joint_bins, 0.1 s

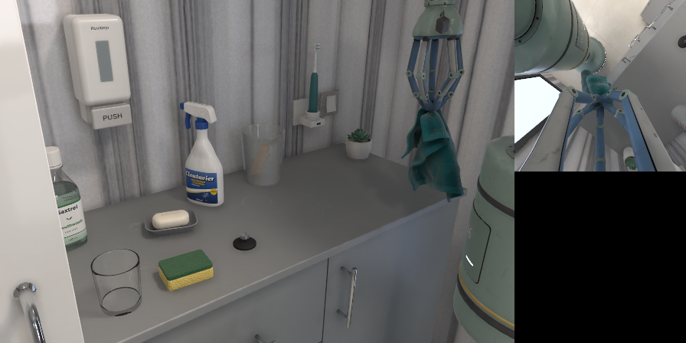R joints 55 0 -13 29 26 24 -10, 219 -201 305, -7 8 -99, 56 -83 -10, 6, tips 0 -8 191, 5 -2 192, 5 7 193, -7 10 192, -9 -3 192. Torso joints 248. Camera 354 778 535, 23 -89 -39, -97 -25 0

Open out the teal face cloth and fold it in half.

123 129 132 132 122 122 115 101 128 128 128 128 128 128 128 128 128 128 128 128 128 128 128 128
